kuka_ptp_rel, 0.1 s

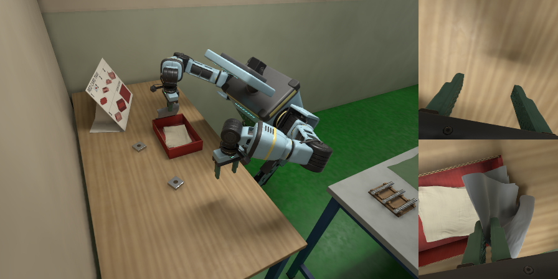R joints 148 43 -93 101 104 -107 64, 509 -244 958, -1 -16 -99, -11 -98 16, 8. L joints 153 50 -100 96 -71 100 -50, 527 293 962, -1 0 -100, 99 -11 -1, 67. Torso joints 270. Base. Camera 998 805 1688, -46 -63 -63, -83 55 6

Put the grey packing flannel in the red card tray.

R: PTP_REL {A1 -0.07, A2 -0.35, A3 -0.06, A4 -0.10, A5 -0.12, A6 -0.02, A7 0.20}
R: GRIP(5.7)
